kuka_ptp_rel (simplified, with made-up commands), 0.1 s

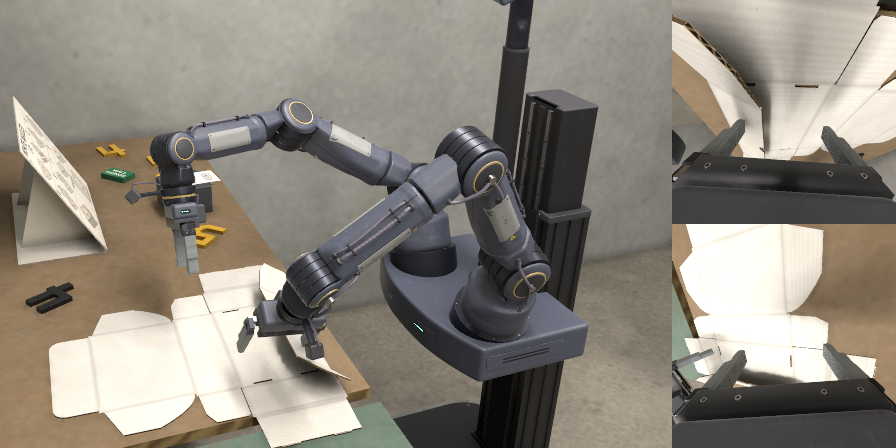R joints 0 59 37 42 -31 84 25, 639 -59 109, 2 36 -93, -2 -93 -36, 110. L joints -1 33 -11 86 23 58 66, 541 177 53, 12 -54 -84, 99 0 14, 110. Torso joints 403. Base. Camera 905 1285 844, -36 -83 -43, -92 39 2

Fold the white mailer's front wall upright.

R: PTP_REL {A1 2.10, A2 0.55, A3 1.02, A4 -1.21, A5 1.81, A6 -1.71, A7 -0.32}
